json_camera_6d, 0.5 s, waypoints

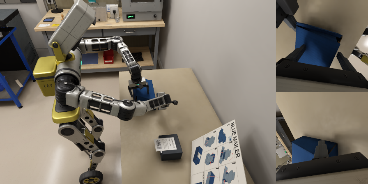R 144 73 1234, -9 13 99, 9 99 -12, 0. L 13 12 1214, 17 71 68, -98 20 3, 105. Base. Camera 945, 0 -73 -68
{"right": {"position": [0.144, 0.073, 1.234], "rotation": [0.992, -0.082, 0.096, 0.094, 0.988, -0.123], "gripper": 0.000}, "left": {"position": [0.013, 0.012, 1.214], "rotation": [0.110, 0.671, -0.733, -0.980, 0.196, 0.033], "gripper": 0.105}, "base": [0.000, 0.000, 0.000]}

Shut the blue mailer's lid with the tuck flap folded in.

{"right": {"position": [0.145, 0.073, 1.234], "rotation": [0.992, -0.082, 0.095, 0.093, 0.988, -0.122], "gripper": 0.000}, "left": {"position": [0.006, 0.028, 1.228], "rotation": [0.110, 0.671, -0.733, -0.981, 0.192, 0.029], "gripper": 0.104}, "base": [0.000, 0.000, 0.000]}
